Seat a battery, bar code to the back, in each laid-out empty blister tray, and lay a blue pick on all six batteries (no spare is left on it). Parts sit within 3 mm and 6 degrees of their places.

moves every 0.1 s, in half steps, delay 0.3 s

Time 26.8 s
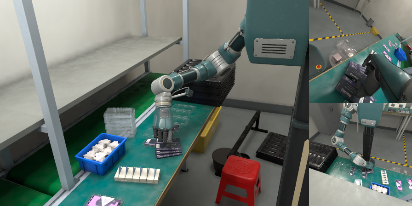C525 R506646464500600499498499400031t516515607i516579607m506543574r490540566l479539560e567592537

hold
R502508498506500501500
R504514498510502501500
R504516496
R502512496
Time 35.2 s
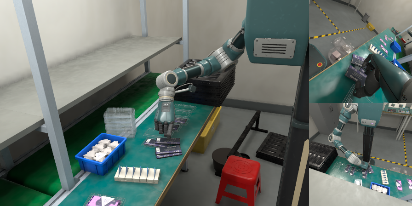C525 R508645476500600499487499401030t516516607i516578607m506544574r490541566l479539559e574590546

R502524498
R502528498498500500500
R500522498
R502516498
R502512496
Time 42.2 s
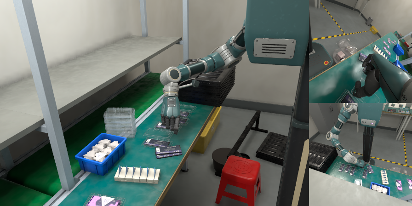C525 R513644479500600499498499400030t516516607i516578607m506543574r490541566l478539559e576589548

R493514451500490502500
R497514470
R499510486500498500500
R501508492
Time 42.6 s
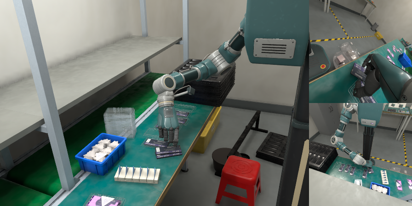C525 R510646463500600499510499400030t516516607i516578607m506543574r490541566l478539559e567592538

hold
hold
hold
R498506498504500500500
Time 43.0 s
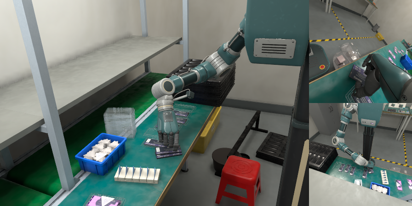C525 R510647461500600499511499401030t516516607i516578607m506543574r490541566l478539559e566592536

R496514498508500503500
R496516498
R500514498
R502510498
R502508498
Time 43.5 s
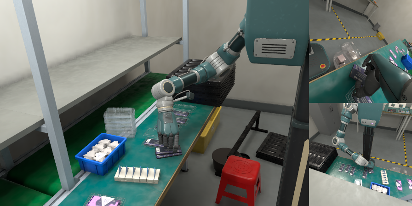C525 R509649461499600502511502401030t516516607i516578607m506543574r490541566l478539559e565593535

R500504498
hold
hold
hold
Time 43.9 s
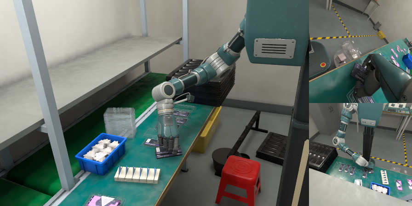C525 R509651461499600502511502401030t516516607i516578607m506543574r490541566l478539559e566593535

Rt501504499i501495500
hold
Rt501504499i501495500
Rt500504500i500495500
Ri500496500
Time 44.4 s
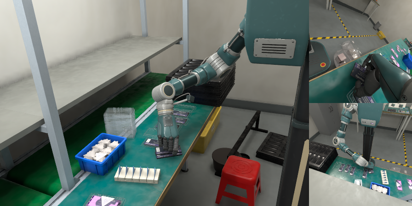C525 R509651461499600502511502401025t516518607i517574607m506543574r490541566l478539559e565593535

Rt500499500i500499500
Rt500503499i501495498m500500498r500500498l501500499
Rt500507498i501492497m500500497r500500497l501500497
R500498498t500509498i501491497m500500497r500500497
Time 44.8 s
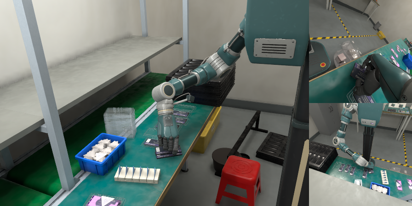C525 R509651461499600502511502401023t516520607i517572608m506543574r490541566l478539559e565593535

R500494498t501510497i502489496m500500497r500500497l501500497
R500488496t501511497m500500497r500500497
R500482496m500500497r500500497l500501498
R503472506502502500500m500500497r500500497l500500498
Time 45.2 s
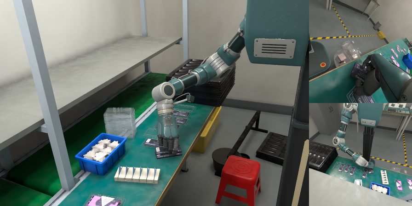C525 R509651461499600502511502401023t517520607i517572608m506543570r490540563l479539556e565593535

R508462523502506500500
R515462550502510498500t500511496m500500497r500501497l500501498e521480548
R522470579502514498500
R526482597504516498500
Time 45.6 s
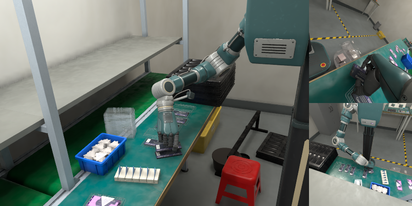C525 R510645463499600503509503400023t517520607i517571608m506543567r490540559l479540553e566592538

R527492603504518498500m500501498r500501499l500501499
R527498603504518498500
R527500603504518498500
R527500603504518498500m500501499r499501499
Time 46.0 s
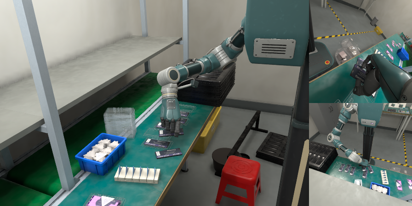C525 R514641482500600505498505400023t517520607i517572608m506544564r490541557l478541552e576587551

R527500605504518498500
R527500605504518500500
R527500603504518500500
R527500603506520499500
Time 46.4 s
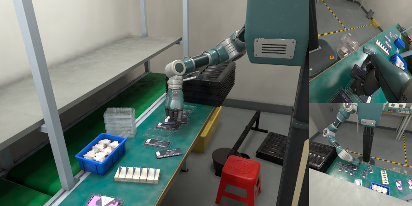C525 R520641504502600508485508401023t517520607i517572608m506545562r490542556l478542551e590580561

R525498605506520499500
R527500603504518498500
R529504604504518498500
R526506595504516498500
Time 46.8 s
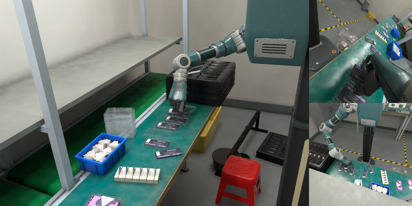C525 R525641526504599510472511405023t517520607i517572608m506545562r489543556l478542551e602572568

R522510579504514498500
R514512556504510500500
R508516535504506500500
R506514517502504500500
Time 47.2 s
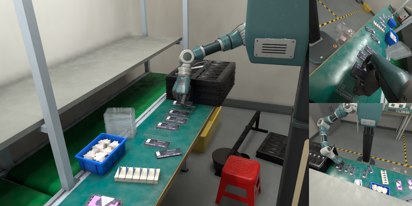C525 R530642545506599512461513409023t517520607i517572608m506545562r489543556l478542551e610566571

R502508504
R500502500
hold
hold
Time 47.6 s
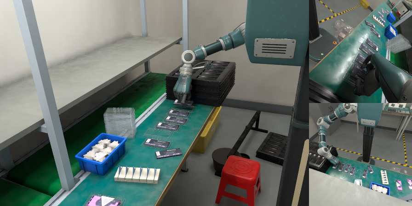C525 R532645551506599513458514410023t517520607i517572608m506545562r489543556l478542551e611565571

hold
R500512496
R501524494500498502500e494506497
R503524494
R500512498
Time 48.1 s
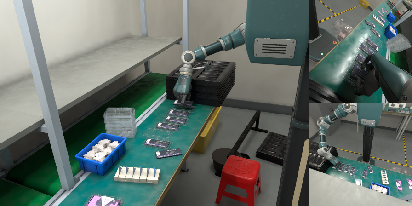C525 R531646551506599513458515410023t517520607i517572608m506545562r489543556l478542551e611566571

R500506498
hold
hold
hold
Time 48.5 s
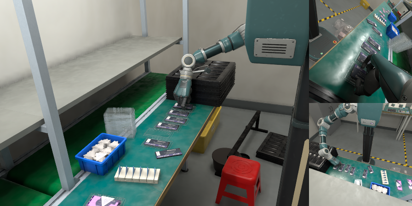C525 R531650551505599513459514410023t517520607i517572608m506545562r489543556l478542551e610567571

R502498496t500505498i501494498
Rt501500500i500499500
Rt500499500i500501500
Rt499498500i499502500
Rt499497500i500504500m500500501r500500501
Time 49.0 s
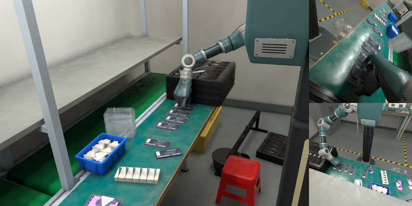C525 R532650550505599513459514410024t518520607i517572608m506545562r489543556l478542551e610567571

R500494498t499496500i499506500m500499505r501498503l500500503
R500482496500498500500m500499506r500498506l501498505
R497466492500500500500m500500506r500499504l500499503
R492458481500506502500m500500506l501498504
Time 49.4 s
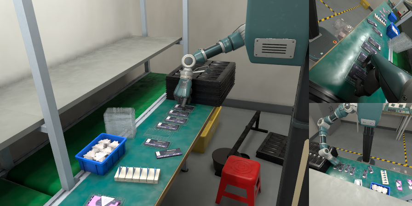C525 R532650550505599513459514410029t517517607i517576608m506545564r490542557l478542552e610567571

R487458472500514502500m500499505r500500502
R482466462498524502500m500499504l501499503
R477474455498534502500r500500502
R475484451498538502500r500500502l500500502
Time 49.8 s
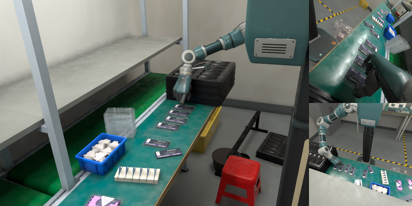C525 R530642547505599513455513412031t516515607i516578608m506544572r490541562l479539557e611564572

R473490449500538504500r500500502l500500501
R473496449500538504500r500500502
R473498449500538504500
R473500449498538504500
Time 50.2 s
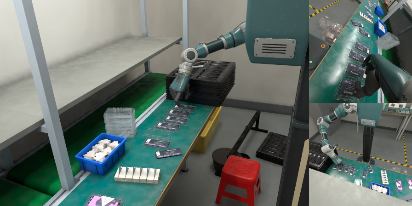C525 R525639538506599510435512425031t516515607i516578608m506543574r490540565l479539560e611565571

R473500447498538504500
R471498449497538506500
R471498449500538504500
R473500449500538504500
